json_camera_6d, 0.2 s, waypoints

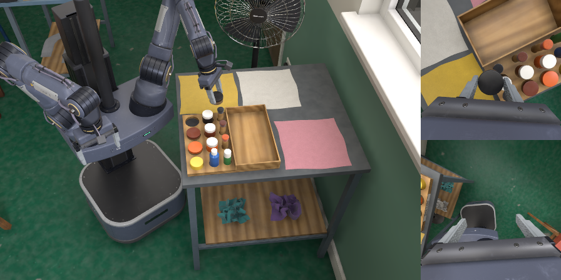R -354 38 1317, 1 65 76, -80 46 -39, 110. L 24 -176 1618, 24 71 66, -43 69 -58, 55. Base. Camera 1238, -1 -65 -76
{"right": {"position": [-0.354, 0.038, 1.317], "rotation": [0.602, 0.605, -0.522, -0.799, 0.461, -0.387], "gripper": 0.110}, "left": {"position": [0.024, -0.176, 1.618], "rotation": [0.871, 0.142, -0.469, -0.426, 0.693, -0.581], "gripper": 0.055}, "base": [0.000, 0.000, 0.000]}

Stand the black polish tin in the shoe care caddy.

{"right": {"position": [-0.354, 0.038, 1.317], "rotation": [0.602, 0.604, -0.523, -0.799, 0.461, -0.386], "gripper": 0.110}, "left": {"position": [-0.023, -0.160, 1.607], "rotation": [0.849, 0.185, -0.495, -0.477, 0.670, -0.569], "gripper": 0.050}, "base": [0.000, 0.000, 0.000]}
